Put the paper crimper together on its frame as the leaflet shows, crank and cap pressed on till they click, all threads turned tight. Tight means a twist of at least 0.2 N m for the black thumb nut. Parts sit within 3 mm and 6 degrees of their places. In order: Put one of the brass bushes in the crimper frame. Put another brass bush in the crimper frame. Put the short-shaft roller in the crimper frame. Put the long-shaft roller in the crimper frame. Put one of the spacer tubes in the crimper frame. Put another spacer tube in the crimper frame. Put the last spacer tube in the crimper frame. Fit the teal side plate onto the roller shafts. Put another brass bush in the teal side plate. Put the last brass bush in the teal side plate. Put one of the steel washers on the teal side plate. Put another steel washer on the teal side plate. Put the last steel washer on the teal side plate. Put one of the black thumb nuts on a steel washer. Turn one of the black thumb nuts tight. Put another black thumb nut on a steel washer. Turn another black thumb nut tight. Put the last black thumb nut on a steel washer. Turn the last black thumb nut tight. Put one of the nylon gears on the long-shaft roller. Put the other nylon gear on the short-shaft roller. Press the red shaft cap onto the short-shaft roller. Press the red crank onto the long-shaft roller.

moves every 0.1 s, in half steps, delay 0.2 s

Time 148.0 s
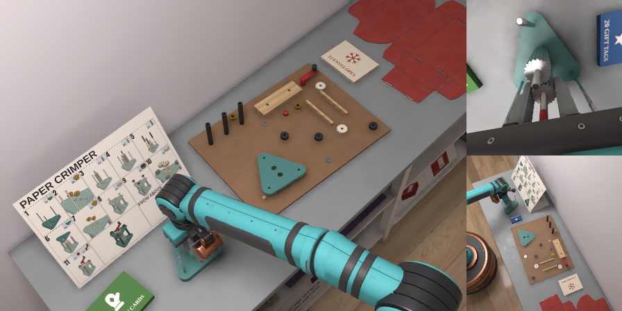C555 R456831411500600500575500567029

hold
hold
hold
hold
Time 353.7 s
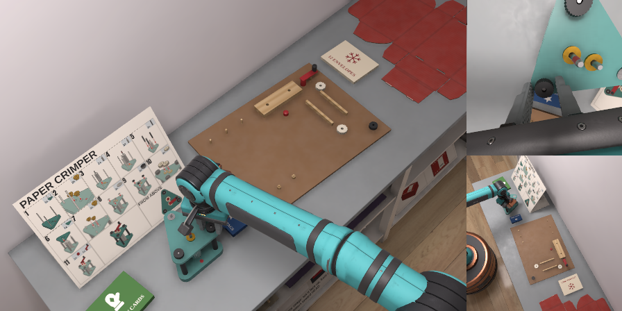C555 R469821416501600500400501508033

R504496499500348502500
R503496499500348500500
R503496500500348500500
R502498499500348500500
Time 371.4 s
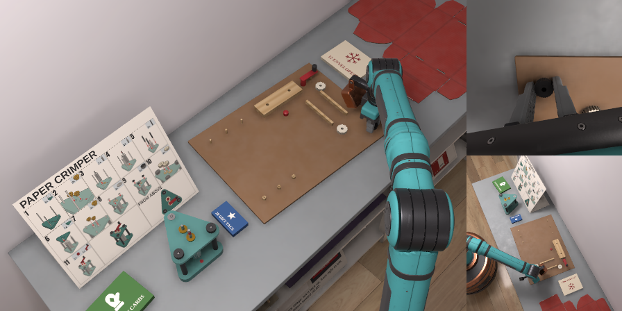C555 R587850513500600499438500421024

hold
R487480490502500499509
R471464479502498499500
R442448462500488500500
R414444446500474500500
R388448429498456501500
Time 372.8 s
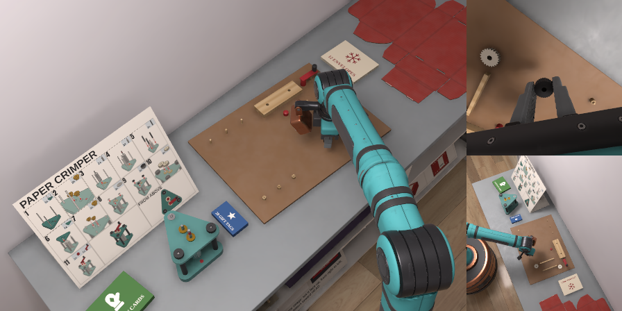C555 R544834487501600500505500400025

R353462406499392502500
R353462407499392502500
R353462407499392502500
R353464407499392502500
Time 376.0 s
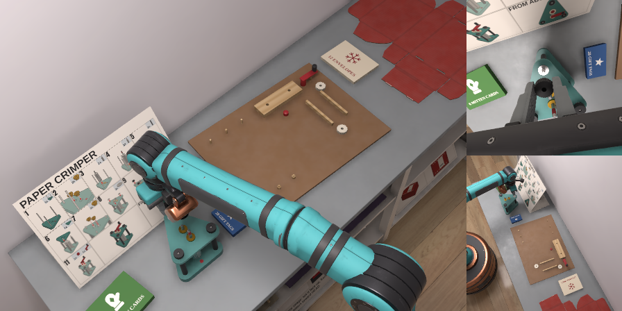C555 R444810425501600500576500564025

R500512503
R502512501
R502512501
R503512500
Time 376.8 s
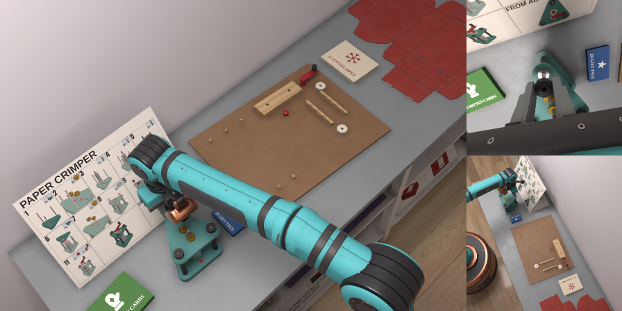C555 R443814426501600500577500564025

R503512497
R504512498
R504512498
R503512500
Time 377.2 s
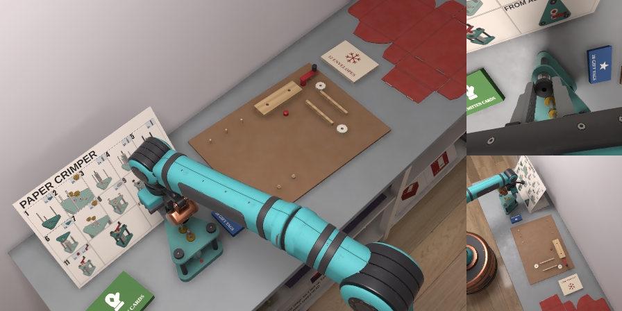C555 R443817426501600500576500564025

R501514498
R501514498
R501514498
R503512500
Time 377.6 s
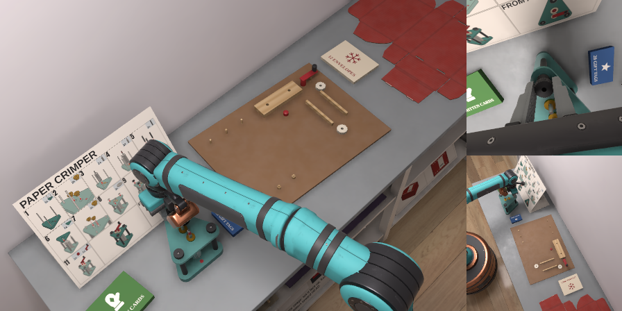C555 R443819426501600500576500564025

hold
hold
hold
hold
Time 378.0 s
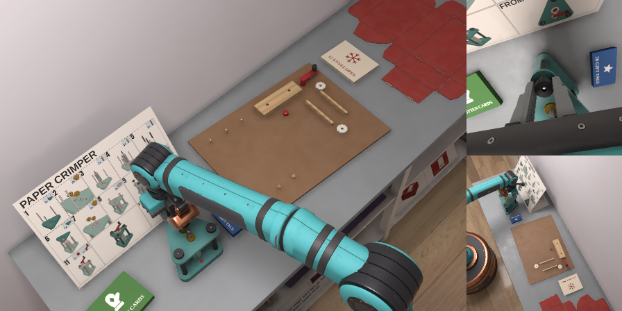C555 R443821426501600500576500564024

hold
R503496500500500500507
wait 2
R503496497500544500506
R501498498502586501500
R503498500502622501500
R503498499501634503500
R503498499499638502500
R502498500500640502500
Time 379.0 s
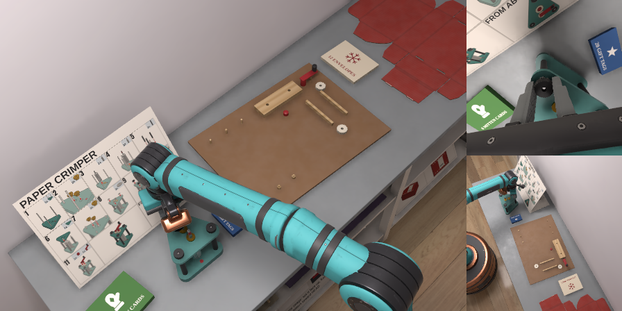C555 R443821426500600500597500525024

R504498500500640500500
R504496499500640500500
R504496500500640500500
R504498499500640500500
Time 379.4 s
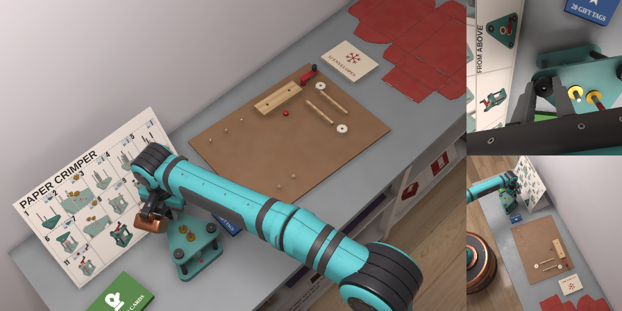C555 R443821426500600500587500451024

R504498499500642500500
R506498499500642500500
R504498500500640500500
R504496499500640500500
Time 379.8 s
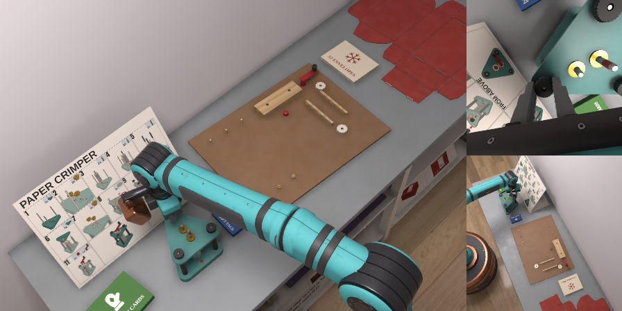C555 R443821426500600500528500404024

R504496498500640500500
R504498497502640500500
R502498499502640499500
R502498499500640500500
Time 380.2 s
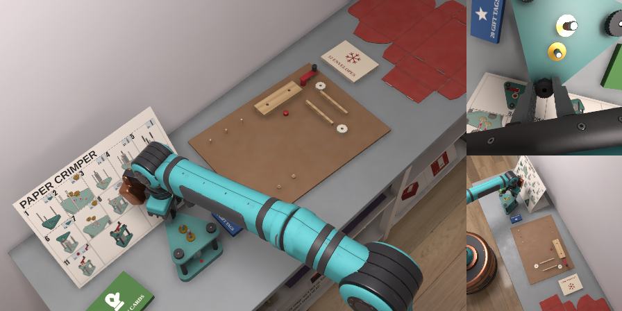C555 R443821426500600500444499417024

R503498500500640500500
R503498499500640500500
R503498499501640498500
R502498498500640498500
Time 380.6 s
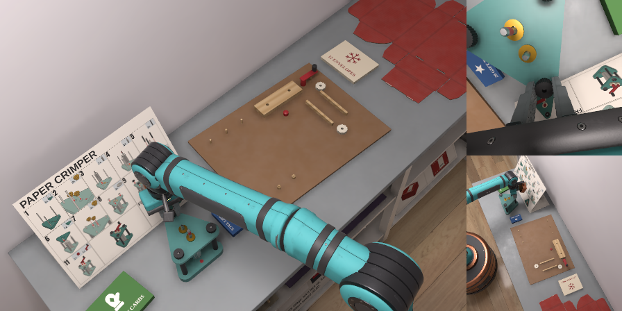C555 R443821426500600500402500480024

R504498500500640500500
R504498499500640500500
R504498499500640500500
R504498500500640500500
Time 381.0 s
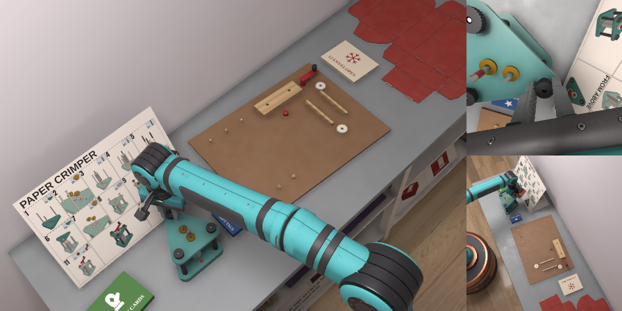C555 R443821426500600500411500546024

R504498499500640500500
R504498498500640500500
R505498498500640500500
R504498499500634500500
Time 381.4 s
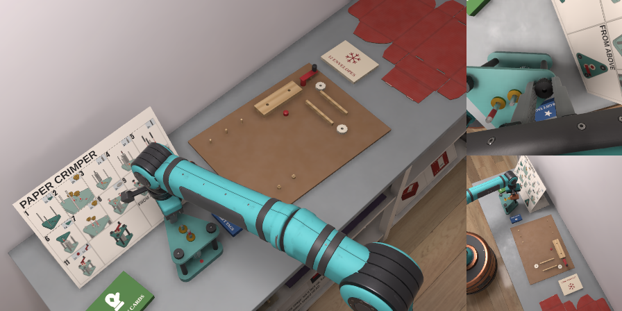C555 R443821426500600500468500595024

R504496498500598500500
hold
R504496499500522500500
hold
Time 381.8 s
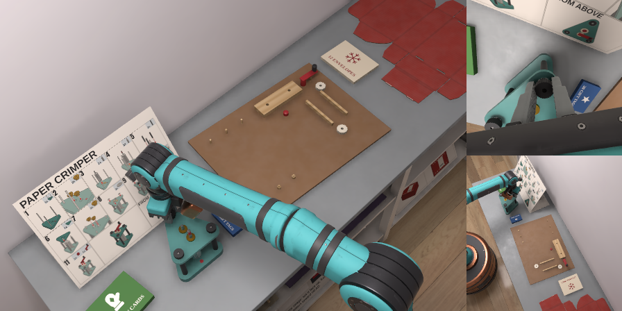C555 R443821426500600500534500594024

hold
hold
R502496499
hold
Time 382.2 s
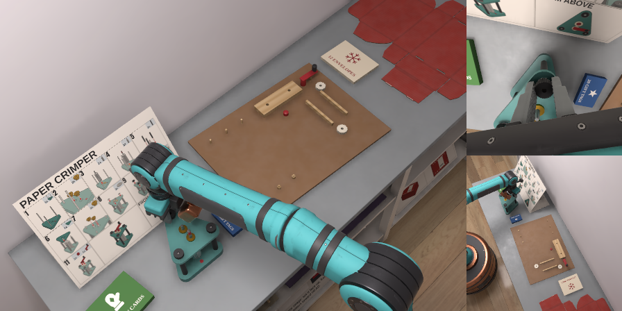C555 R443821426500600500540500592024

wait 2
R504496498500454500510
R506496498500410500500
R506496498500372500500
R503498497500356500500
R502498498500352500500
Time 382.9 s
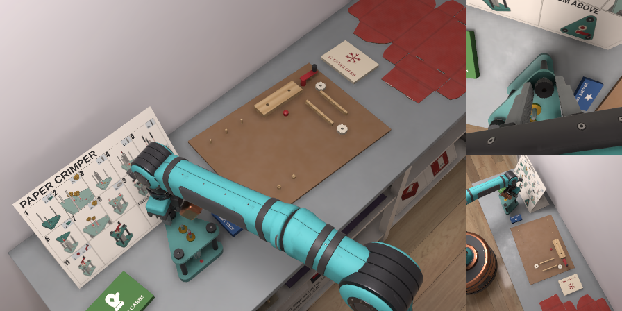C555 R443821426500600500504500600034

R502498498500350500500
R503498499500348500500
R503498499500348500500
R501498499500348500500
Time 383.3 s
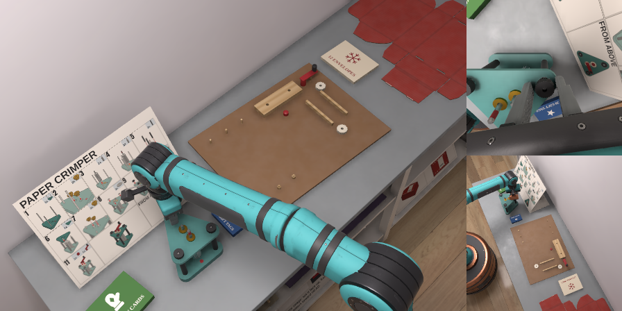C555 R443821426500600500437500578034

R502496499501348502500
R502496499501348502500
R504496499500348502500
R504498498500348500500
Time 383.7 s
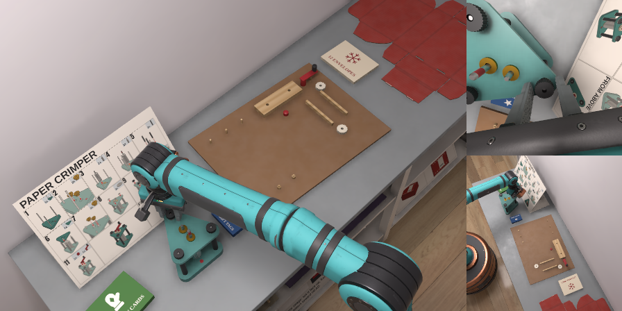C555 R443821426500600500400500505034

R502498499500350500500
R503496499500350500500
R501496498500350500500
R502496499500348500500
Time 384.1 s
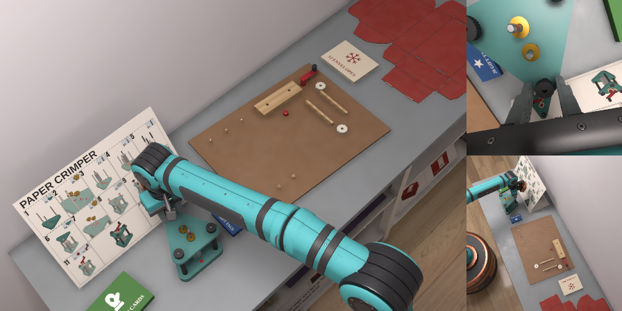C555 R443821426500600500429500429034

R502498499498348501500
R504498499498348501500
R504498500498348500500
R502496498500348500500
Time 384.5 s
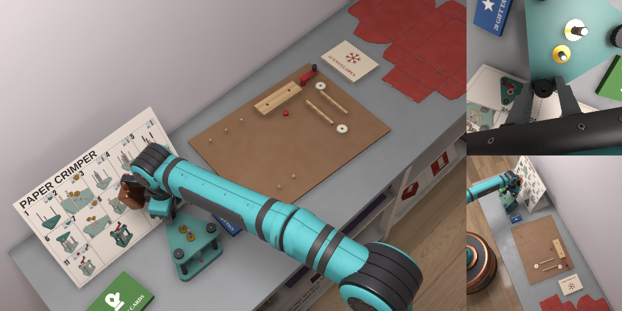C555 R443821426500600500505500400034

R503496499500348500500
R501496498500348500500
R503498500500350500500
R502498499498350501500
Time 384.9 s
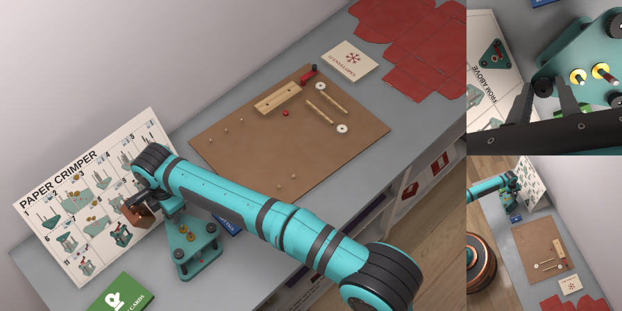C555 R443821426500600500584500446034

R502498499500350500500
R502496500500348500500
R502496498500352500500
R502496499500390500500
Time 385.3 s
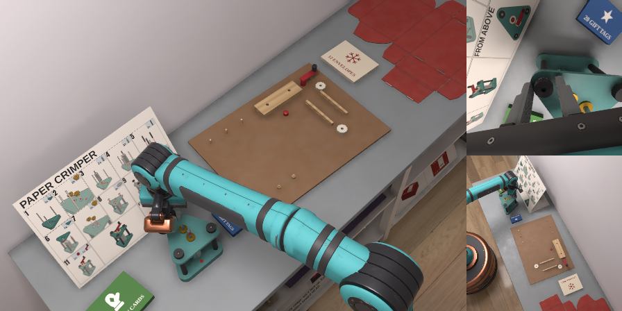C555 R443821426500600500599500515034

R503498499500436500500
hold
hold
hold
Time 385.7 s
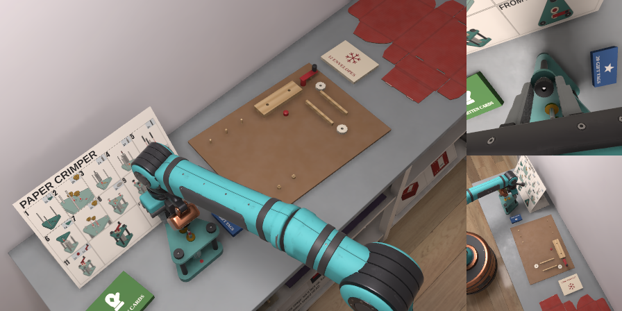C555 R443821426500600500574500567034

hold
R501496499500544500487
R501496499500586500500
R501496498500624500500
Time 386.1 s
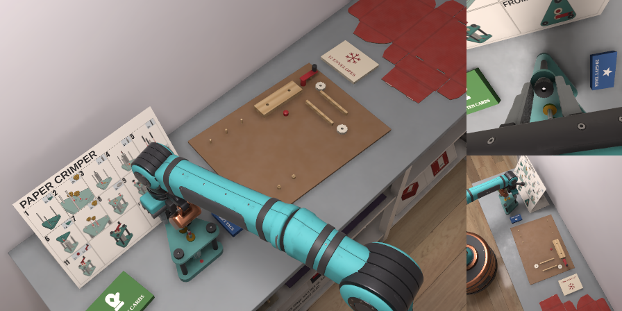C555 R443821426500600500579500561025

R503498499500636500500
R503498499500640500500
R502498498500642500500
R504498498500642500500
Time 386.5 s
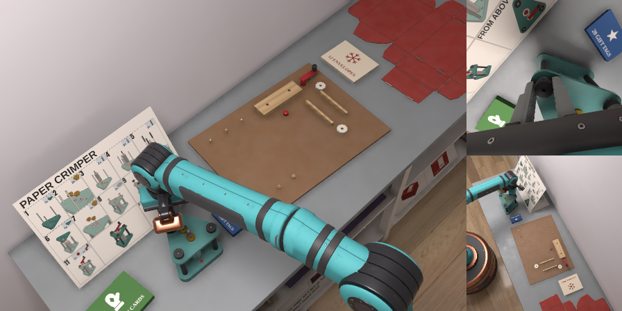C555 R443821426500600500600500492025

R504496499500642500500
R504496499500642500500
R503498498500642500500
R504498499500642500500
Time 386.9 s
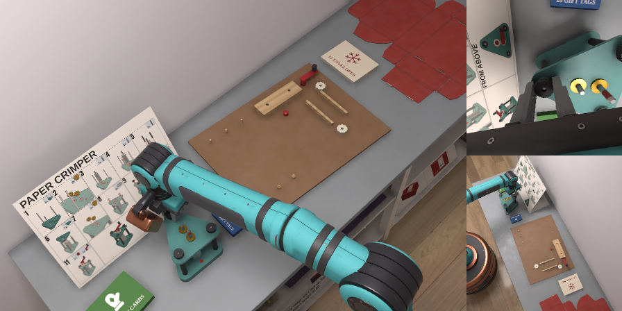C555 R443821426500600500564500424025

R504498498500640500500
R505498498500640500500
R504496499500640500500
R504498498500642500500
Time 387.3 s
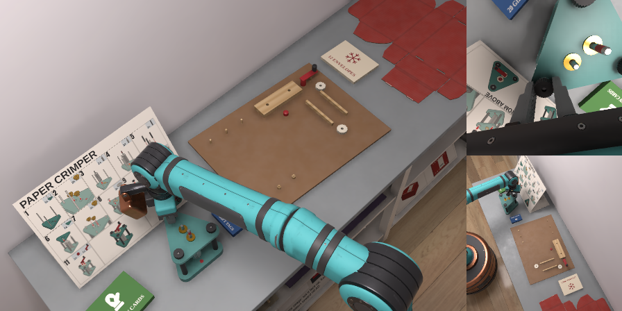C555 R443821426500600500502500400025

R504498497500642500500
R504498499500642500500
R503498498500642500500
R503498497500642500500
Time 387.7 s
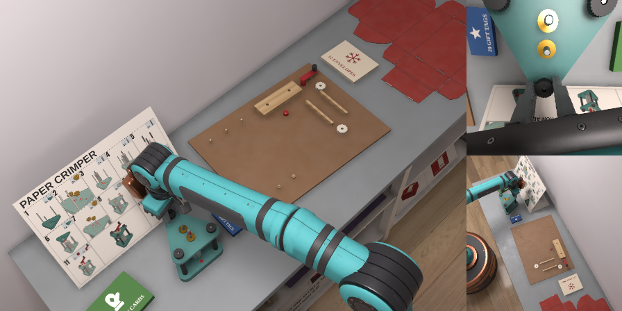C555 R443821426500600500431500428025

R504498498500642500500
R503498497500642500500
R503498497500640500500
R504498496500640500500
